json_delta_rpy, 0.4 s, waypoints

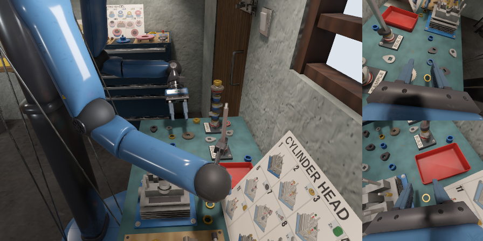R 447 -266 74, 11 65 -75, 99 -15 1, 50. L 353 56 103, 11 -74 -66, -99 -14 0, 45. Base. Camera 365 -721 589, -1 84 -54, 100 -1 -2

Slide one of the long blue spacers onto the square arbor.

{"right": {"position": {"x": -2.9, "y": -20.4, "z": -21.0}, "rotation": {"roll": 0.4, "pitch": 0.4, "yaw": 5.7}}, "left": {"position": {"x": -29.1, "y": -59.5, "z": -41.3}, "rotation": {"roll": -1.4, "pitch": 0.0, "yaw": -5.9}}, "base": {"forward": 0.0, "left": -0.2, "turn_left": 0.0}}
